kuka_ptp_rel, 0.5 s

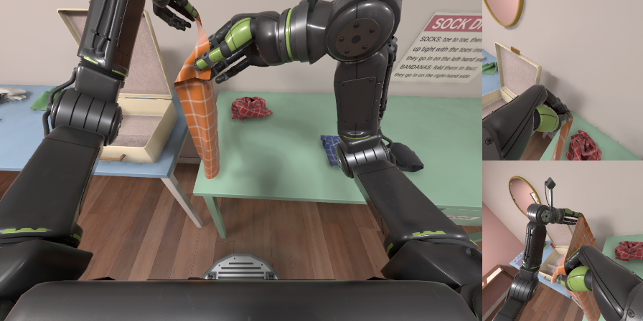R joints 70 13 -28 120 64 -84 94, 399 68 607, -18 89 -42, 98 20 0, 0, tips 14 43 125, 21 52 126, 5 50 125, -12 46 122, -28 49 110. L joints 89 15 -37 65 28 -83 89, 722 144 612, 56 -53 -64, -68 -73 0, 0, tips 19 -42 125, 22 -54 127, 7 -44 123, -13 -47 121, -28 -49 110. Torso joints 396. Base. Head 0 52. Camera 99 0 719, 61 0 -79, 0 -100 0

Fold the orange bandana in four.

R: PTP_REL {A1 9.80, A2 -0.54, A3 -6.25, A4 -0.65, A5 -0.82, A6 -9.46, A7 9.64}
L: PTP_REL {A1 1.93, A2 -1.31, A3 -1.19, A4 -1.78, A5 0.80, A6 -3.19, A7 -2.42}
SET_torso({t1 -1.1})
